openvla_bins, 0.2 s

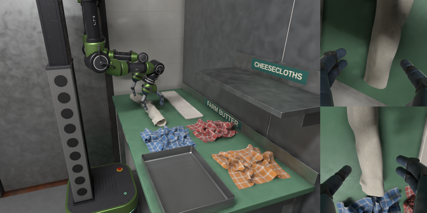R -39 -7 1331, 22 87 45, 92 -33 19, 81, tips 0 -50 145, 12 49 147, -12 49 147. L -134 -113 1577, 18 86 49, -79 42 -44, 100, tips 0 59 146, 12 -58 147, -12 -57 147. Base. Camera 1393, -1 -92 -39

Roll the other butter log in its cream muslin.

128 128 128 128 128 128 166 128 128 128 128 128 128 128 128 128 132 127 130 128 129 129 201 128 126 128 128 129 128 128 129 128 128 128 128
